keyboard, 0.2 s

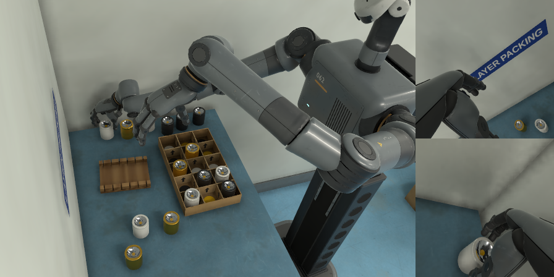R -306 1119 1132, 0 100 0, -96 0 30, 62, tips 16 7 124, 27 86 125, 6 86 125, -13 40 66. L -47 652 666, 0 100 0, 92 0 40, 96, tips 17 13 122, 29 -106 123, 6 -107 125, -18 -107 121. Base. Camera 1186, 7 71 70, 100 -9 0

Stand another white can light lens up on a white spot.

-
